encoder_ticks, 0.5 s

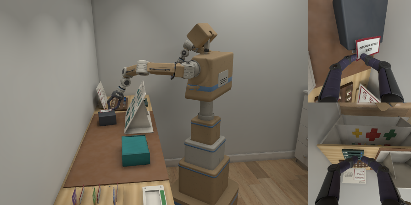R joints 108 24 -78 127 -84 -1 65, 372 -88 242, 36 30 -88, -64 77 0, 6, tips 0 -12 146, 0 11 147. L joints 98 32 -119 60 -65 -14 -9, 568 474 89, 34 41 -85, 54 66 53, 3, tips 0 10 145, 0 -10 145. Torso joints 560. Base. Camera -751 1713 693, 56 -77 -30, -81 -58 -3
3280,2326,1163,3489,1094,2036,2792,6,0,-12,146,0,11,147,3158,2410,692,2730,1309,1887,1940,3,0,10,145,0,-10,145,560,0,0,2048

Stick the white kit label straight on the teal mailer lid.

3280,2326,1163,3489,1094,2036,2792,6,0,-11,146,0,11,146,3161,2407,691,2710,1309,1899,1925,0,0,3,143,0,0,141,560,0,0,2048
